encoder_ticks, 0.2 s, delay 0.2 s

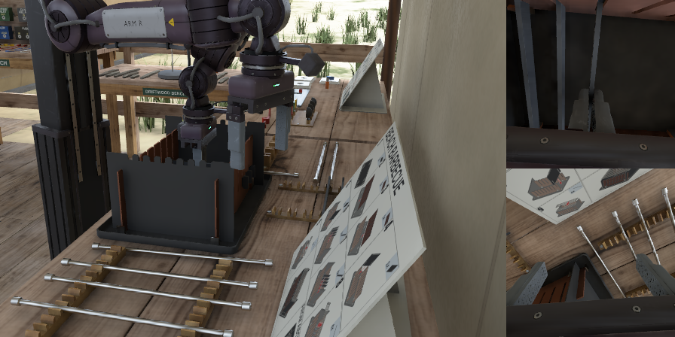R joints 31 -5 -3 68 -18 -99 23, 596 -144 221, 0 0 -100, 0 -100 0, 110. L joints 61 15 -116 90 -55 -28 5, 311 32 67, 0 -1 -100, 39 -92 1, 5. Torso joints 945. Base. Camera 1006 -745 457, -54 77 -34, 81 58 2
2396,1992,2010,2817,1847,925,2308,110,2741,2221,729,3069,1421,1727,2108,5,945,0,0,2048

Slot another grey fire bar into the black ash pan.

2397,1992,2011,2816,1847,925,2308,110,2741,2221,729,3069,1422,1728,2107,15,945,0,0,2048
